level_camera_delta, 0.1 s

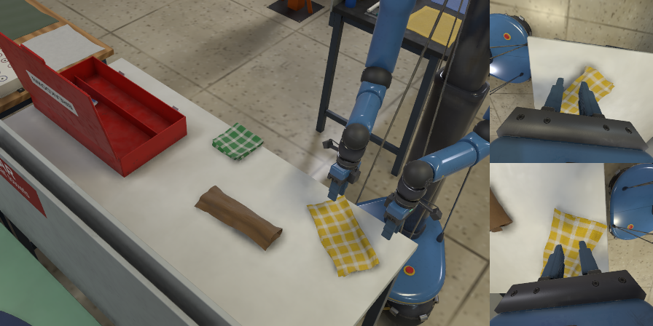R 315 1210 1038, -11 99 -10, 70 14 70, 31. L 455 1209 896, -11 99 -10, -70 -15 -70, 31. Base. Camera 1305, 2 72 69, 100 -3 0

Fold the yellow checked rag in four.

R490500485502485499500 L495500510503484498500 B500500500
